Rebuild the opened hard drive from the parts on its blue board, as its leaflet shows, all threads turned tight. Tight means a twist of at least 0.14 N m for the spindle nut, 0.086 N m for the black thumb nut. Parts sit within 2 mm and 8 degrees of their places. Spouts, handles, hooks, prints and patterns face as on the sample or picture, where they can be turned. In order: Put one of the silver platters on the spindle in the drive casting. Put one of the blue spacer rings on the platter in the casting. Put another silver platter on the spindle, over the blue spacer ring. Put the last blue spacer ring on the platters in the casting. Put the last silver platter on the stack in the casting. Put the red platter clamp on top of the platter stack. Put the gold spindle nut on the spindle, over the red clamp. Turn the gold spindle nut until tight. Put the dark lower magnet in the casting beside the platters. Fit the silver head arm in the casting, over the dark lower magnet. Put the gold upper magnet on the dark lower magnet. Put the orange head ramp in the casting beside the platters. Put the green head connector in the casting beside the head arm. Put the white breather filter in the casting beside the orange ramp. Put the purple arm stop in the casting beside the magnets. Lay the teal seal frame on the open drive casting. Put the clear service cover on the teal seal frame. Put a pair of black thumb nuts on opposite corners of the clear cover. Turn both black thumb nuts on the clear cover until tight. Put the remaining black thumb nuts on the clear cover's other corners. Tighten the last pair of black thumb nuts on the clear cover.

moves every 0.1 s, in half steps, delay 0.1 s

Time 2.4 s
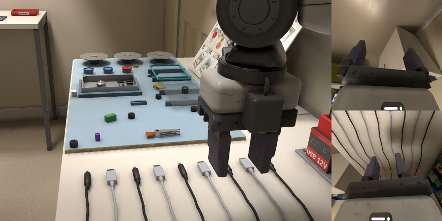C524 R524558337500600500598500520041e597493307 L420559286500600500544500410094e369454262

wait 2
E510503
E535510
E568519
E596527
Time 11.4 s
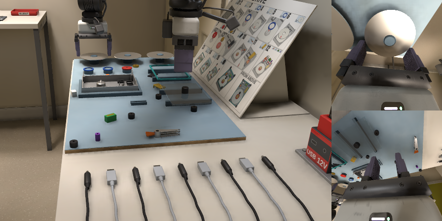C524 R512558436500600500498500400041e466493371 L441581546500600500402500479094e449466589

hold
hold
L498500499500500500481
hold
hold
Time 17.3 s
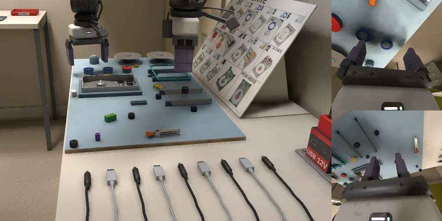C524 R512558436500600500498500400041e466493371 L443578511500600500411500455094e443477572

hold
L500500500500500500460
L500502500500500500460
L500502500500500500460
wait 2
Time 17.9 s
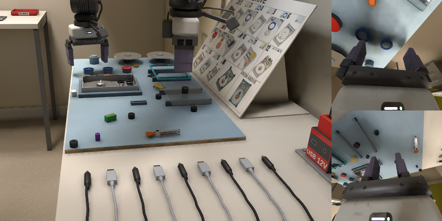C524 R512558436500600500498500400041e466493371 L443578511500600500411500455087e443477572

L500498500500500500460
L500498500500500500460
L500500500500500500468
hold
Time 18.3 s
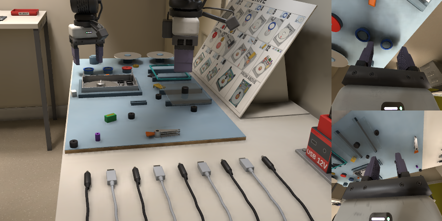C524 R512558436500600500498500400041e466493371 L443578511500600500411500455051e443477572

hold
hold
hold
L500508500
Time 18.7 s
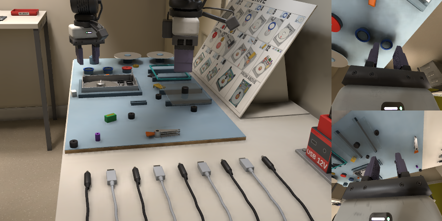C524 R512558436500600500498500400041e466493371 L443578511500600500411500455037e443477572

L500522500
L500528500
L501524498
L500514500
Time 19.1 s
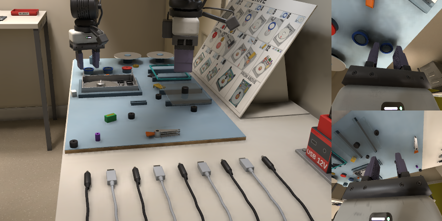C524 R512558436500600500498500400041e466493371 L443583511500600500411500455037e443479569

hold
hold
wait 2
L500500500501500498463
hold
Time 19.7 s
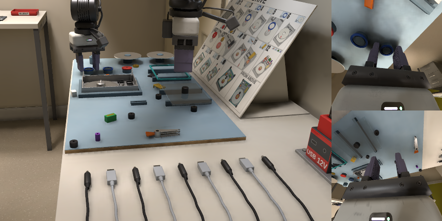C524 R512558436500600500498500400041e466493371 L443583511500600500411500455037e443480569

hold
hold
hold
hold
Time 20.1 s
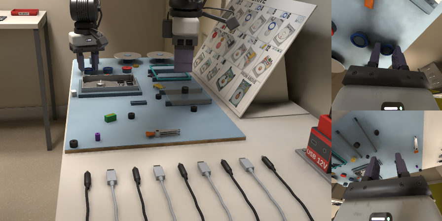C524 R512558436500600500498500400041e466493371 L443583511501600500411501455030e443480569

L501494498
L503480497
L510470482
L520464456
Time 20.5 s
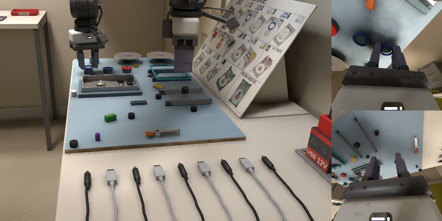C524 R512558436500600500498500400041e466493371 L444580510501600500411501455030e443479570

L531466426
L538472409
L544482405e514538441
L544490403
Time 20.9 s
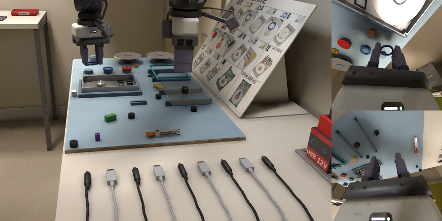C524 R512558436500600500498500400041e466493371 L451574492501600500411501455030e444484561

L540504412
L530518430499500502500
L520524456
L510522480
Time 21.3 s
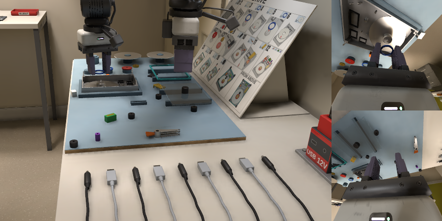C524 R512558436500600500498500400041e466493371 L458577477500600500411500455030e447491548

L502516494
hold
hold
hold
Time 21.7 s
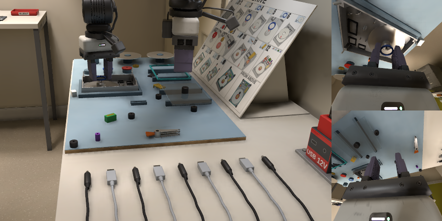C524 R512558436500600500498500400041e466493371 L458579476500600500411500455030e447492546

L500508500
L500516500
L502516501
L502512501
L500510500
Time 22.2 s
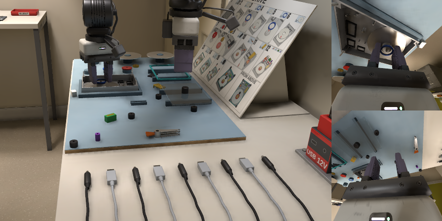C524 R512558436500600500498500400041e466493371 L458581476500600500411500455030e448492545

L500510500
L500510500
L500510500
hold
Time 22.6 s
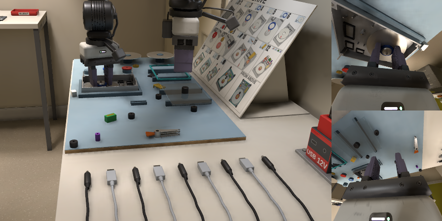C524 R512558436500600500498500400041e466493371 L459584476500600500411500454030e449493544

hold
hold
L500500500500500500510
hold
hold
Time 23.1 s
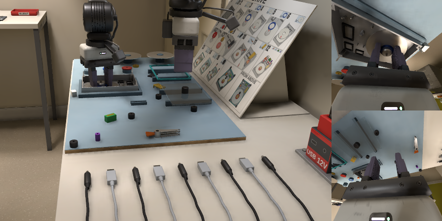C524 R512558436500600500498500400041e466493371 L458584476500600500411500454030e449493543

hold
hold
hold
L500496500
L500488500
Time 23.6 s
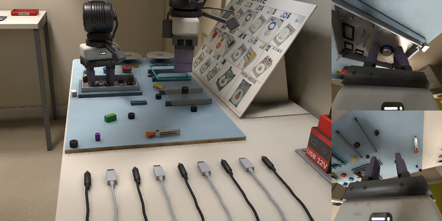C524 R512558436500600500498500400041e466493371 L458584476500600500411500454040e448493544

L499482502
L499476502
L500480500
L501490498
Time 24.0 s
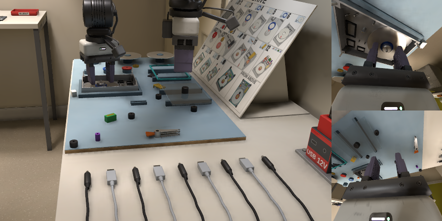C524 R512558436500600500498500400041e466493371 L458580476500600500411500455040e447492546

hold
hold
hold
L500484508500508500540
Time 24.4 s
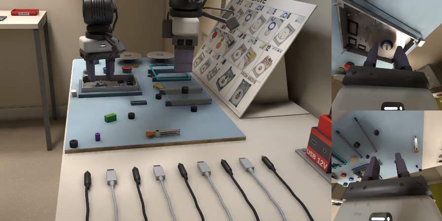C524 R512558436500600500498500400041e466493371 L458579476500600500411500455040e447492546

L501468523500518500540
L503464553500538500540
L504470576501558498540e545482587
L506480596501574498540
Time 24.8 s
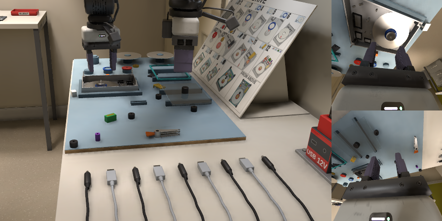C524 R512558436500600500498500400041e466493371 L459572486500600500402500480058e452489558

L505488606500582500536
L504496610502584501500
L504500610502584501500
L507504609500586500500
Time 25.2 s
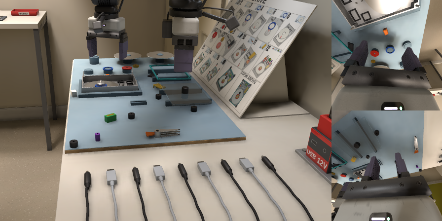C524 R512558436500600500498500400041e466493371 L460571509501600500409500541094e465481578

L507506609499584502500
L506510611499584502500
L505514606500582500500
L504514591500572500500
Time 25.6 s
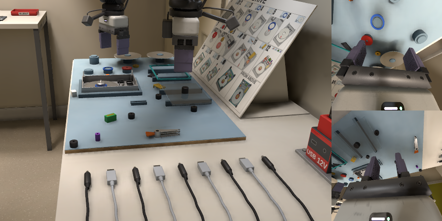C524 R512558436500600500498500400041e466493371 L461573532500600500450500586094e476471591

L503514572500556500500
L502512547500536500500
L501510525500520500500
L500506508500508500500
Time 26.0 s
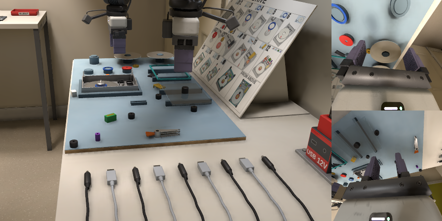C524 R512558436500600500498500400041e466493371 L462575543500600500478500598094e480467594

L499502502
hold
L500500500502500501500
hold
hold
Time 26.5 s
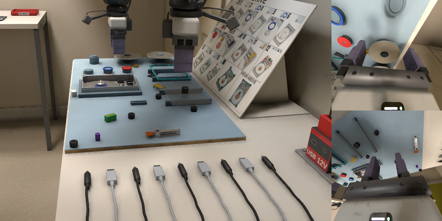C524 R512558436500600500498500400041e466493371 L462576544500600500479500598094e480468594

L502514499
L502528499
L506528500
L508518502
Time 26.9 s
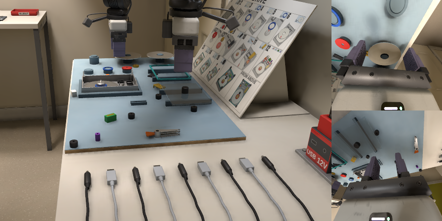C524 R512558436500600500498500400041e466493371 L462579544500600500479500598094e480470592

L510508503
L510502503
hold
hold
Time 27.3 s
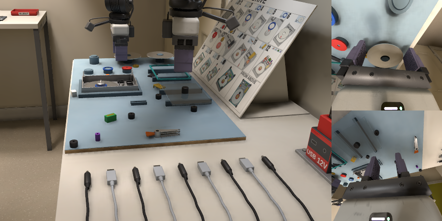C524 R512558436500600500498500400041e466493371 L464581544500600500479500598094e481470591

hold
L500500500498500499481
hold
hold
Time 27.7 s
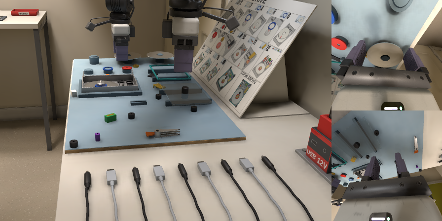C524 R512558436500600500498500400041e466493371 L464581544500600500479500598094e481470592

hold
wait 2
L498498499
L499486498500502500500e509496505
L499476489500508500500
